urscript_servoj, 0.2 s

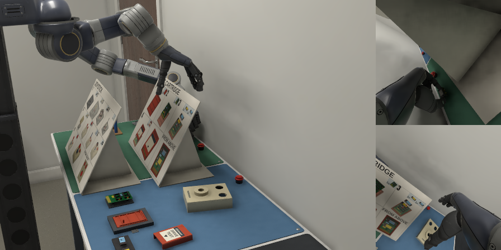R joints -28 96 77 124 -65 -101 -92, 392 -332 322, 0 0 -100, 100 0 0, 96, tips 15 -12 123, 21 106 124, 4 106 125, -13 107 122, -28 104 102. L joints 21 55 -83 50 102 -50 -97, 561 12 26, 27 -14 -95, 20 98 -8, 14, tips 14 -26 124, 15 -65 125, 7 -44 65, -10 -41 58, -21 -40 53. Torso joints 652. Base. Camera -41 -1546 666, 33 88 -34, 93 -37 -4
servoj([-0.4827, 1.6700, 1.3471, 2.1674, -1.1281, -1.7549, -1.6049]) # right
rq_move(0) # right
set_thumb([0.015, -0.012, 0.123]) # right
set_index([0.021, 0.106, 0.124]) # right
set_middle([0.004, 0.106, 0.125]) # right
set_ring([-0.013, 0.107, 0.122]) # right
set_little([-0.028, 0.104, 0.102]) # right
servoj([0.3663, 0.9573, -1.4428, 0.8770, 1.7854, -0.8803, -1.6981]) # left
rq_move(218) # left
set_thumb([0.014, -0.026, 0.124]) # left
set_index([0.015, -0.065, 0.125]) # left
set_middle([0.007, -0.044, 0.065]) # left
set_ring([-0.010, -0.041, 0.058]) # left
set_little([-0.021, -0.040, 0.053]) # left
set_torso([0.652])
set_base([0.000, 0.000, 0.0000])

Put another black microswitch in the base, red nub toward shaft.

servoj([0.3715, 0.9454, -1.4060, 0.8603, 1.8204, -0.9265, -1.8116]) # left
rq_move(254) # left
set_thumb([0.015, -0.031, 0.123]) # left
set_index([0.016, -0.060, 0.124]) # left
set_middle([0.007, -0.044, 0.067]) # left
set_ring([-0.011, -0.041, 0.060]) # left
set_little([-0.021, -0.040, 0.055]) # left
set_base([0.000, 0.000, 0.0003])
